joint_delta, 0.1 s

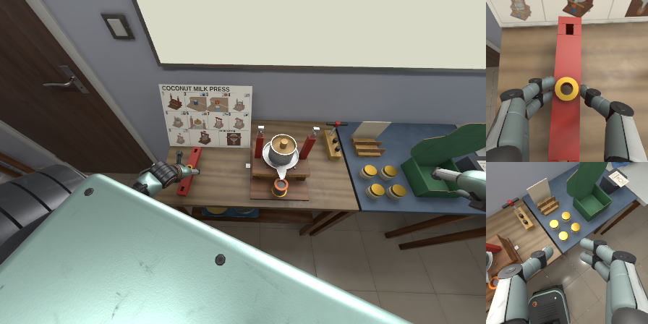R joints 12 45 133 33 -102 128, 501 -359 382, 58 -14 -80, -21 -98 2, 41, tips 0 -30 146, 12 28 147, -12 28 146. L joints -29 35 108 12 -46 126, 394 419 58, 54 15 -83, 27 -96 0, 34, tips 0 25 145, 12 -26 147, -12 -26 146. Torso joints 831. Base. Camera 116 29 798, 48 21 -85, 41 -91 0

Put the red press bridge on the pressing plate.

R497505500503504504501t500500500i500501500m500500500 L481501554512483459485t500474489i500522493m500522493 B500500500
